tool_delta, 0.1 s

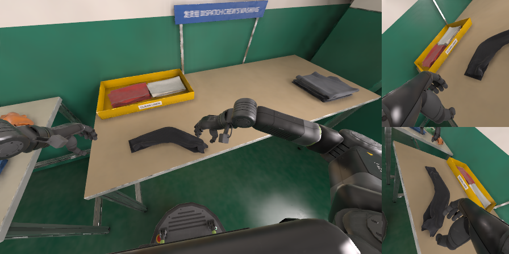R 68 470 320, 0 100 0, -85 0 52, 47, tips 15 16 124, 21 79 125, 4 78 126, -13 79 122, -28 81 109. L -391 427 255, 0 100 0, -7 0 -100, 50, tips 15 -14 124, 21 -79 125, 4 -79 125, -13 -80 122, -27 -82 110. Base. Head -8 48. Camera 559, 1 78 63, 100 -1 0

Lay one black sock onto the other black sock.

R502506513500500499491t500504500i500496500m500495500r500495500l500496500 L500500500500500500499t500501500m500500500r500499500l500500500 B500500500
